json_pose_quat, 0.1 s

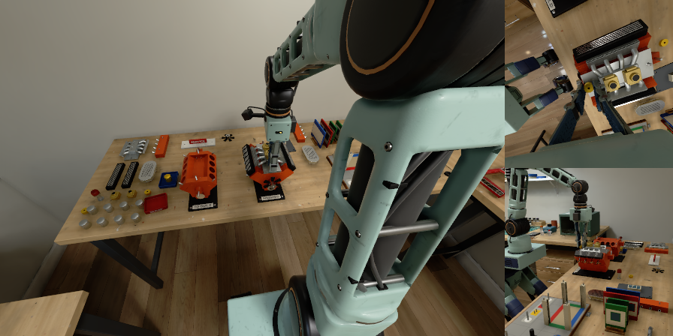R 435 -10 960, -1 0 -100, 99 -12 -1, 20. Base. Camera 0 123 1392, 70 -11 -71, -15 -99 0
{"arm": {"position": [0.435, -0.010, 0.960], "rotation": [0.005, -0.747, -0.664, 0.005], "gripper": 0.020}, "base": [0.000, 0.000, 0.000]}

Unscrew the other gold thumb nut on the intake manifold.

{"arm": {"position": [0.436, -0.010, 0.960], "rotation": [0.006, -0.557, -0.830, 0.003], "gripper": 0.012}}
